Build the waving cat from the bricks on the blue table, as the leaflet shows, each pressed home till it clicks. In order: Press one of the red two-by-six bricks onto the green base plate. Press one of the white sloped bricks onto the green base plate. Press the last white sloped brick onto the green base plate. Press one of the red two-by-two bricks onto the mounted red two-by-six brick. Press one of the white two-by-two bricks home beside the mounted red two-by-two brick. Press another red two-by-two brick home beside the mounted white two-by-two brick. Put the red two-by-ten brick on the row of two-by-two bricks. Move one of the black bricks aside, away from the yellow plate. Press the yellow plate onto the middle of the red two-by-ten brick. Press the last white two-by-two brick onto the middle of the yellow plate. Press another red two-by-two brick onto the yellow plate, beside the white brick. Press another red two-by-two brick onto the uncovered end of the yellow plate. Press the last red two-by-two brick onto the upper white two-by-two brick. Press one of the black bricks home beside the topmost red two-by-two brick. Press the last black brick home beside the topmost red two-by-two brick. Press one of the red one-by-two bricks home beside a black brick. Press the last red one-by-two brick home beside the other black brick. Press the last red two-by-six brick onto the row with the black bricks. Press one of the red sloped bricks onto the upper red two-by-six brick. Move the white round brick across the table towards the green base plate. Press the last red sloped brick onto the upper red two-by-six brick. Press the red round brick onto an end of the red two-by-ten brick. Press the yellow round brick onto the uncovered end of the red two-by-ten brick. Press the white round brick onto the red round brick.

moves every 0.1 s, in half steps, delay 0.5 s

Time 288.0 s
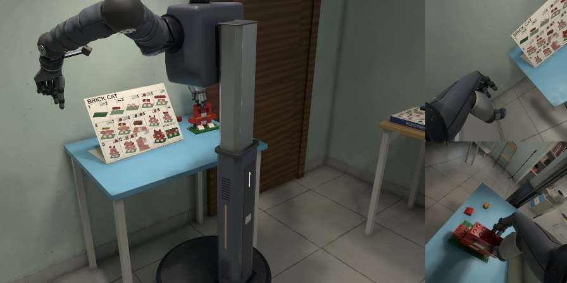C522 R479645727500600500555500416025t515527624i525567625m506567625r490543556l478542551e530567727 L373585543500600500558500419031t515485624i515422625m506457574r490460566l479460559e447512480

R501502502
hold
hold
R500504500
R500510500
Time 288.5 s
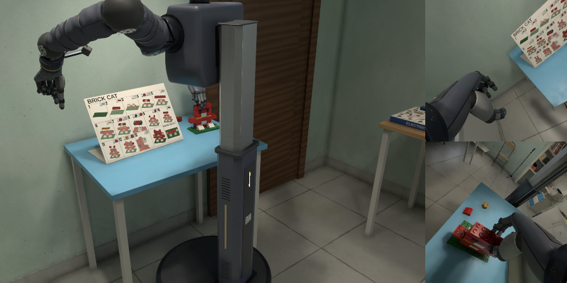C522 R478646727500600500553500415025t515527624i525567625m506567625r490543556l478542551e530567727 L373585543500600500558500419031t515485624i515422625m506457574r490460566l479460559e447512480

R500516500
R500522500t505537484i496480493e492504500
R501530502
R501528502t504538484i497482494m499482493
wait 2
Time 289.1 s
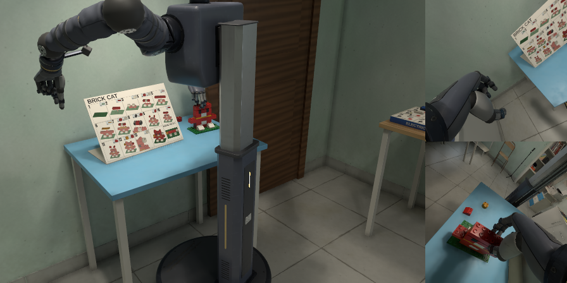C522 R478646727500600500553500415025t515527624i525567625m506567625r490543556l478542551e530567727 L373585543500600500558500419031t515485624i515422625m506457574r490460566l479460559e447512480

R501516502t503529489i498486496m500486495
R501506502t501510498i499495499m500495499
R501504502t500499500i500501500m500501500
R501504502t500498500i500502500m500502500
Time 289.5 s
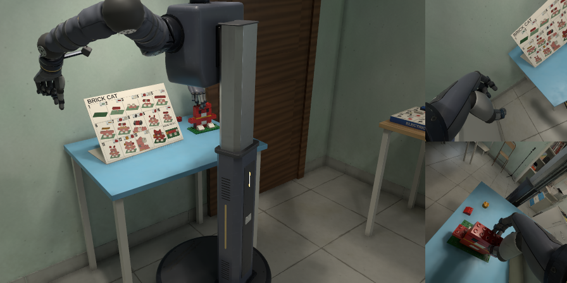C522 R479647727500600501553500415025t515526624i524566625m506567624r490543556l478542551e529567727 L373586542500600500558500419031t515485624i515422625m506457574r490460566l479460559e447512480

R500502500t500497500i500503500m500503500
R502500501t500496500i500503500m500503500
R515498508t500493500i500506500m500506500r500498503l501498502
R530496516t500496500i500504500m500504500r500499503l500499503
